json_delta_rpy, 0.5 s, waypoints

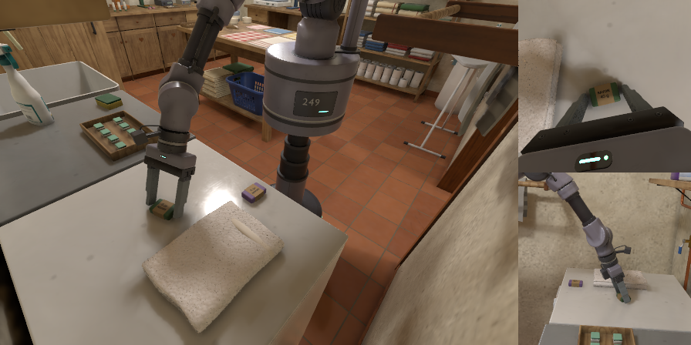R 539 -442 18, 38 -21 -90, -48 -88 0, 76. Camera 945 -243 469, -76 6 -65, 4 100 3

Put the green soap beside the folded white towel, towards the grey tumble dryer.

{"arm": {"position": {"x": -9.4, "y": 4.9, "z": 44.9}, "grip": 0.77}}
